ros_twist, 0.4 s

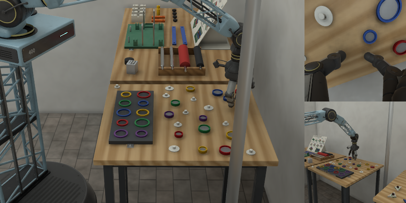R 878 330 35, 0 0 -100, 8 100 0, 42, tips 0 -34 176, 30 125 157, 0 31 178, -30 125 157. Camera 1299 -1281 934, -39 78 -49, 90 44 0

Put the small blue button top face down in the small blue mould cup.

twist: {linear: {x: -0.016, y: 0.013, z: 0.042}, angular: {x: 0.02, y: 0.00, z: 0.00}}
gripper: {position: 0.042}
thumb: {thumb_x: 0.000, thumb_y: 0.000, thumb_z: 0.000}
index: {index_x: 0.000, index_y: 0.000, index_z: 0.000}
middle: {middle_x: 0.000, middle_y: 0.000, middle_z: 0.000}
ring: {ring_x: 0.000, ring_y: 0.000, ring_z: 0.000}
